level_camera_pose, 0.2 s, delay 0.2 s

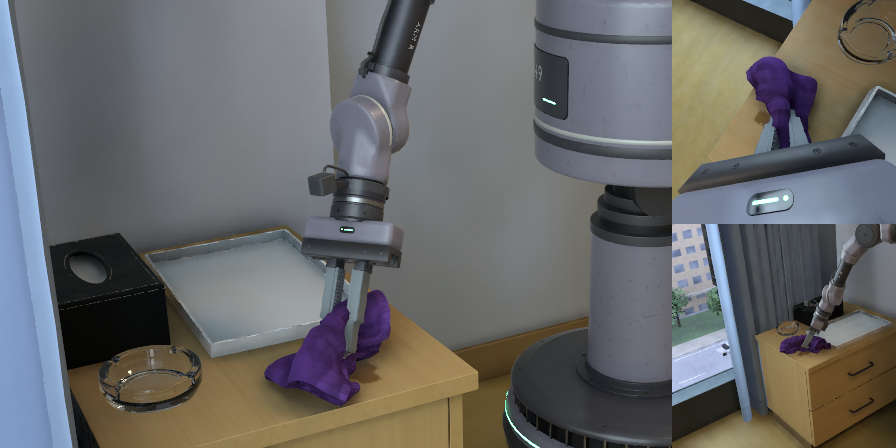R -25 569 1199, -19 87 -46, -93 0 38, 15. Camera 1136, -2 33 94, 100 5 0
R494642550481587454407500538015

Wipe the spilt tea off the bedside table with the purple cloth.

R499643549482586453406500535008
